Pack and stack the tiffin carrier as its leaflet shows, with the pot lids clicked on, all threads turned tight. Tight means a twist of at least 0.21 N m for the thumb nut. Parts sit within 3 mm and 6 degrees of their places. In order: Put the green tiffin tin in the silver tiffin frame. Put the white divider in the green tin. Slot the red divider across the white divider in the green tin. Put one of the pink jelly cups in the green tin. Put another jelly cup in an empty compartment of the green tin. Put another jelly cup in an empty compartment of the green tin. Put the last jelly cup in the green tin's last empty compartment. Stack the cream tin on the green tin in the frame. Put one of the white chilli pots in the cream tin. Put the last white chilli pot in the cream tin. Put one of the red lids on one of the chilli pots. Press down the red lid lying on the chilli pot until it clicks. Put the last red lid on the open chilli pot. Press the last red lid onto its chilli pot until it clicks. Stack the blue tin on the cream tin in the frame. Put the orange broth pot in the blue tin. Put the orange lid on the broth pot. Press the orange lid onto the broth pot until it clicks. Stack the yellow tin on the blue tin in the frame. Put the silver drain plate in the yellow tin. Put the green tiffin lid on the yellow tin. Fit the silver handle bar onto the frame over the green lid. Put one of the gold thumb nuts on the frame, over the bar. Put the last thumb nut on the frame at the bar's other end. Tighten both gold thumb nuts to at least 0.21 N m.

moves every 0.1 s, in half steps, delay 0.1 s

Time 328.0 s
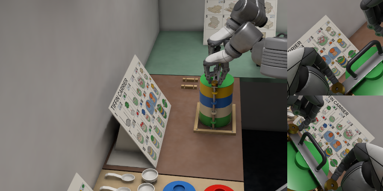C532 R569682588500600500401500483009t515531634i517566634m507547571r489545562e632608671 L559682548500600500591500459009t516467634i516431635m507452569r489455562e583611449

Rt505539482m500501497r500501498 L502500499t504461482r499499499
Rt502521493i503482493m500500499r500501500 L500500500t502479493i504522492
R502498499t500501500i501500500m500500502r500500501 L498498501t500501500i500501500m500501501r501501501
R503498497t500499500i500501500 Li500499500r501501501
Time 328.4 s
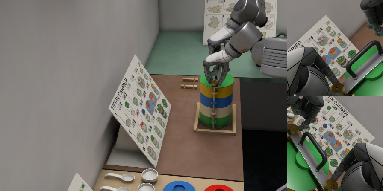C532 R569682588500600500401500483011t515530634i518567634m507548569r489546561e632608671 L558682548500600500591500459011t515468634i516431635m507452568r489455561e583611450

Rr500499501 Li500499500
R502498499502478499500t500500499i499500500 L502498499500498500500t500499500i500499500
R503498500502434499500i500501500e528492518 L502498499500490500500i500499500
R503498500498428501500t500497500i500503500 L500498500501488502500t500503499i500495500
